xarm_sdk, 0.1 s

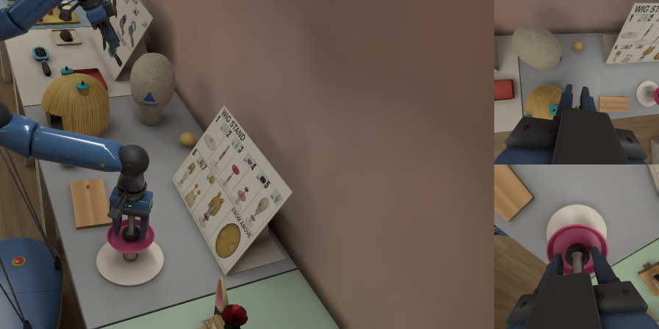R 466 -303 866, 0 -1 -100, 96 -28 0, 56. L 429 220 1133, 45 0 -89, 1 -100 0, 18. Base. Camera 424 -1248 1826, 25 76 -60, 97 -20 15
right.set_servo_cartesian([466.3, -302.6, 866.0, -179.9, 0.3, 73.9])
right.set_gripper_position(505)
left.set_servo_cartesian([429.0, 220.5, 1133.1, 179.7, -27.0, 0.8])
left.set_gripper_position(162)
base.move(0.0, 0.0, 0.0)

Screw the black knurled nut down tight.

right.set_servo_cartesian([466.1, -302.6, 866.0, -179.9, 0.3, 76.3])
right.set_gripper_position(168)
